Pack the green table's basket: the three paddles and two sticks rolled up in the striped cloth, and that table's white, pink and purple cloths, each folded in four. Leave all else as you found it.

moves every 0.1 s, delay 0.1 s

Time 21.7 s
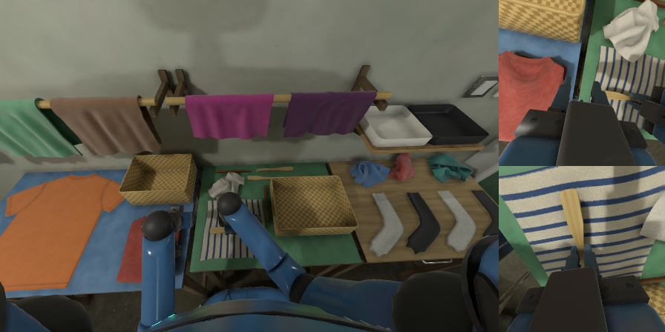C552 R483691317500600502497498600013e536651259 L441668321498588547600500503040e444652222 E497552

R500501500
hold
hold
R500500500
R500502500
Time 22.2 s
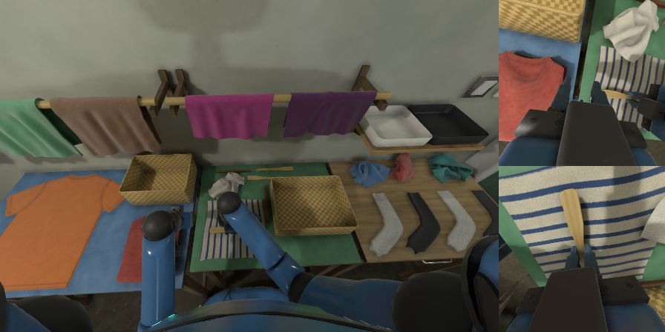C552 R483692318500600501497499600013e536651260 L441668321498588547600500503040e444652222 E497552

R500503500
R500503500
R500503500
R501503500499500500500
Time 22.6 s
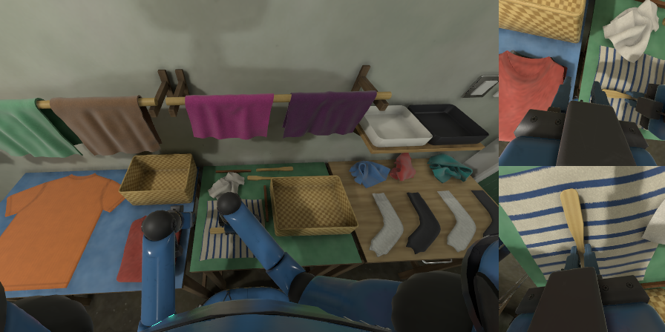C552 R483693318500600501497499600013e536651259 L441668321498588547600500503040e444652222 E497552

hold
R500500500
hold
hold
R500500500500500500511
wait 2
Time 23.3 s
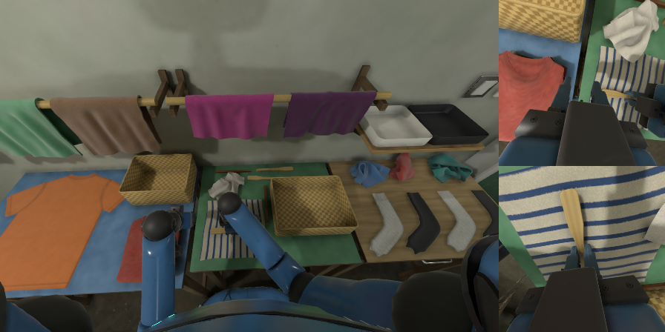C552 R483694318500600500497500600013e536651260 L441668321498588547600500503040e444652222 E497552

hold
hold
hold
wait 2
R500494500502499500503
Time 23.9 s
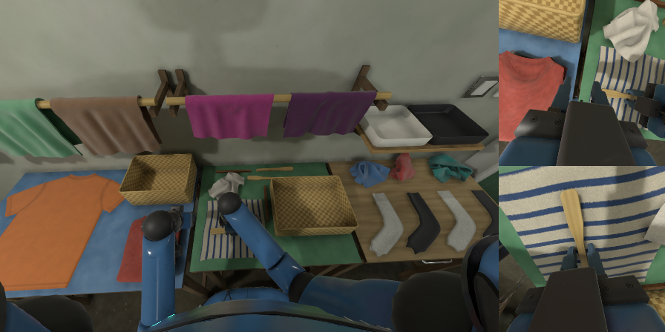C552 R483694318500600500497500600024e536651260 L441668321498588547600500503040e444652222 E497552

R500488501503499500504
R501486501503500500500
R501487502503500500505
R503491506503500500500
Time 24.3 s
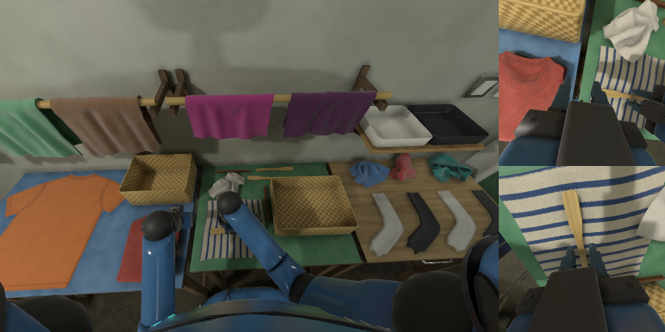C552 R483689318500600504496496600029e536651259 L441668321498588547600500503040e444652222 E497552

R505494511503500500500
R508495517503500500500
R510496523504501500500
R513497529504501501503
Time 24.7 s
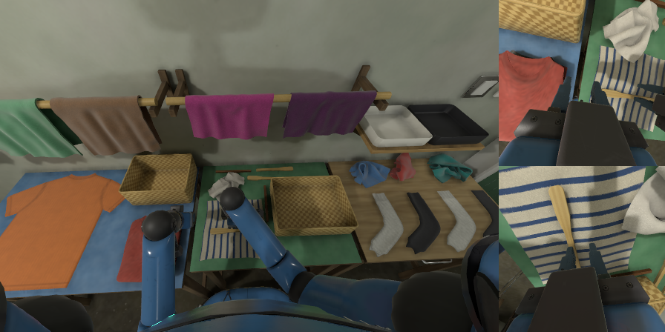C552 R486686324500600509496491599029e536651260 L441668321498588547600500503040e444652222 E497552

R516497533503501501500
R517497536503501500500
R518497538503501500500
R518498539503501500500
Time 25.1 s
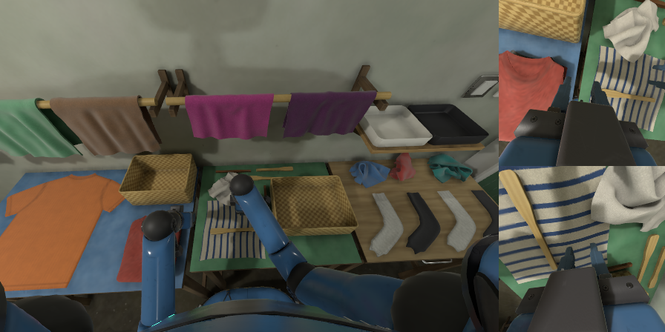C552 R493685339499599514498486599032e536650266 L441668321498588547600500503040e444652222 E497552

R518498538503501500500
R517498537
R516499535501501500500
R514500535500501500500
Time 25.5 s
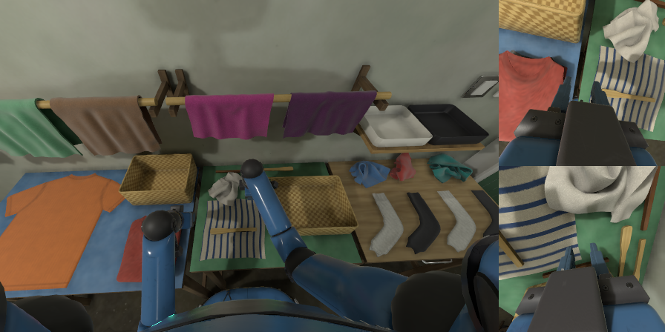C552 R502685356499599517499483599032e535646275 L441668321498588547600500503040e444652222 E497552

R513501536498502500500
R513502536496502500500
R513503535495502500500
R514504529495501500500
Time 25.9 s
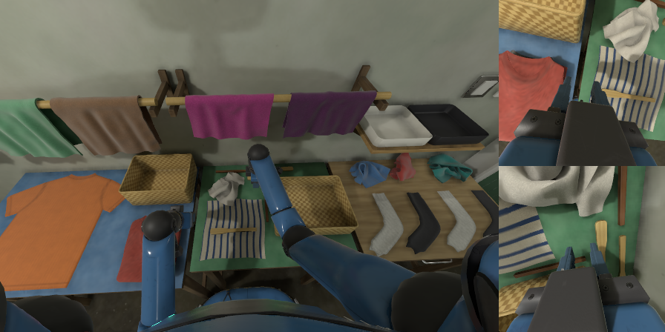C552 R508686372499599512502488599032e534640288 L441668321498588547600500503040e444652222 E497552

R514504522496501500500
R516504514497501500500
R518504508498500499500
R517504504498500499500
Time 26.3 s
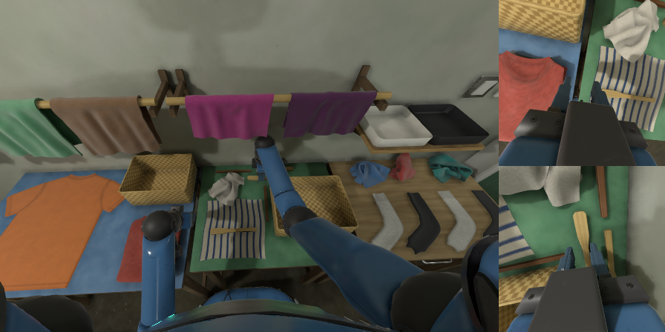C552 R515688381499600505503495600032e535632300 L441668321498588547600500503040e444652222 E497552

R514503503
R508502502
hold
hold
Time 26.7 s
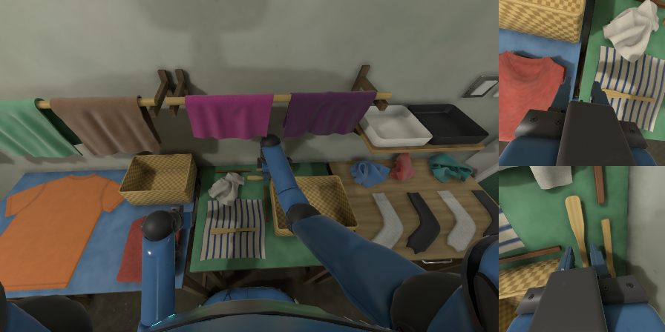C552 R520689382500600504503496600032e537631302 L441668321498588547600500503040e444652222 E497552

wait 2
R500501500
R501503500499500500500
R501504500499500500497
R501505500
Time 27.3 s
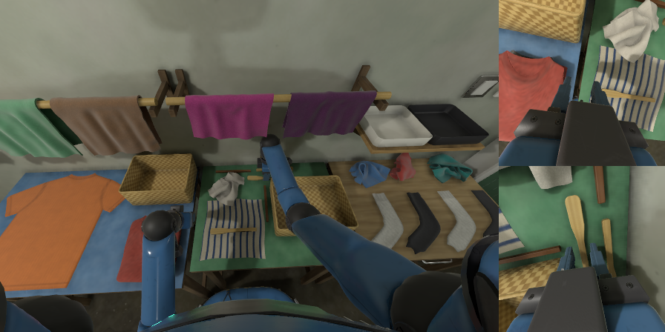C552 R520690382500600503503497600032e537631302 L441668321498588547600500503040e444652222 E497552

R501505500
R501505500499500500495
R501505500499500500497
R501504500
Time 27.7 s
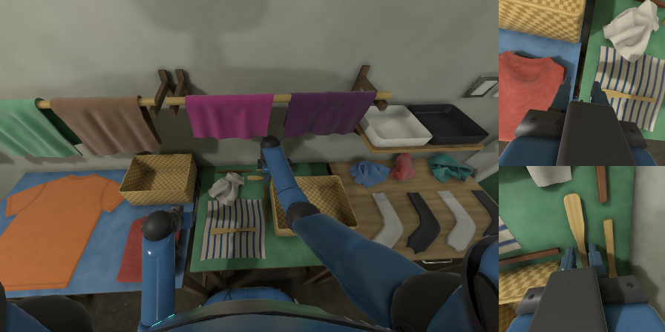C552 R520692382500600502503498600026e538630303 L441668321498588547600500503040e444652222 E497552

R501504500
R501504500499501501500
R501503500
R501501500500500500497
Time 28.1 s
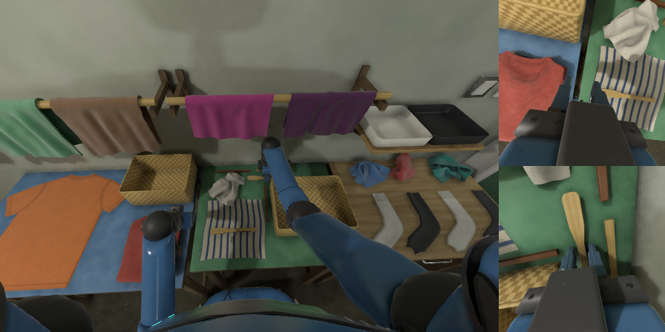C552 R521694382500600501504499600026e538630303 L441668321498588547600500503040e444652222 E497552

R500500499500500500497
R500500500500500500500
R500500500
R500499500500500500477
hold
